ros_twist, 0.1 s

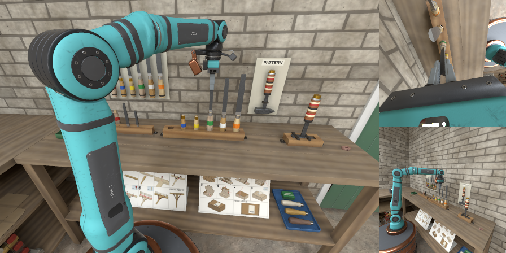R 418 -478 277, 0 1 -100, -92 40 0, 12. Camera -296 -140 507, 83 -26 -49, -31 -95 -1

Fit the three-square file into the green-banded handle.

twist: {linear: {x: 0.000, y: 0.000, z: -0.024}, angular: {x: 0.00, y: 0.00, z: 0.00}}
gripper: {position: 0.000}
